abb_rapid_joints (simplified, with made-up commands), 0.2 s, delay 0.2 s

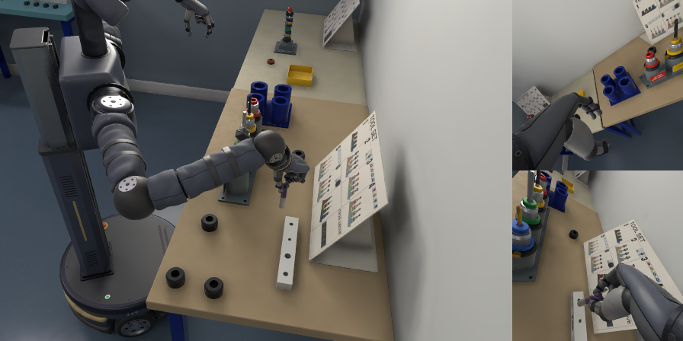R joints 80 89 -65 93 106 -72 -26, 481 -487 190, 0 -1 -100, 87 50 0, 3, tips 15 34 124, 16 59 126, 6 45 63, -10 42 56, -22 41 51. L joints -31 103 67 123 100 -80 31, 420 299 303, 0 0 -100, -96 26 0, 46, tips 15 -16 124, 24 -77 125, 6 -78 125, -10 -40 66, -21 -39 59. Torso joints 600. Base. Camera 107 -1230 937, 28 71 -65, 95 -31 6
T_ROB_R: MoveAbsJ [79.9,88.5,-64.7,93.1,106.0,-71.6,-25.8], v10, fine, tool0;
T_ROB_R: g_MoveTo 3.5;
T_ROB_R: Set_thumb [15.1,33.7,124.5];
T_ROB_R: Set_index [15.6,59.0,125.6];
T_ROB_R: Set_middle [6.5,45.3,62.7];
T_ROB_R: Set_ring [-10.4,42.0,56.3];
T_ROB_R: Set_little [-21.9,41.3,51.1];
T_ROB_L: MoveAbsJ [-30.8,102.5,66.5,122.9,100.3,-80.4,31.3], v10, fine, tool0;
T_ROB_L: g_MoveTo 46.3;
T_ROB_L: Set_thumb [15.1,-16.3,123.9];
T_ROB_L: Set_index [24.1,-77.2,125.0];
T_ROB_L: Set_middle [6.0,-77.9,125.1];
T_ROB_L: Set_ring [-10.1,-40.4,66.1];
T_ROB_L: Set_little [-21.4,-38.9,59.2];
Set_torso [600.1];
Set_base [0.0,0.0,0.0];

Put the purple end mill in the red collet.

T_ROB_R: MoveAbsJ [90.0,82.6,-70.8,103.9,99.6,-72.0,-7.8], v300, fine, tool0;
T_ROB_R: g_MoveTo 0.0;
T_ROB_R: Set_thumb [16.2,44.7,121.3];
T_ROB_R: Set_index [17.6,48.3,122.7];
T_ROB_R: Set_middle [6.4,45.3,62.7];
T_ROB_R: Set_ring [-10.6,42.1,56.1];
T_ROB_R: Set_little [-21.1,40.5,51.5];
T_ROB_L: MoveAbsJ [-31.5,102.2,67.0,123.2,100.0,-80.4,31.3], v20, fine, tool0;
T_ROB_L: g_MoveTo 46.6;
T_ROB_L: Set_thumb [15.0,-16.4,124.0];
T_ROB_L: Set_index [24.1,-77.1,125.0];
T_ROB_L: Set_middle [6.0,-78.3,124.9];
T_ROB_L: Set_little [-20.6,-39.0,59.4];
Set_torso [602.0];
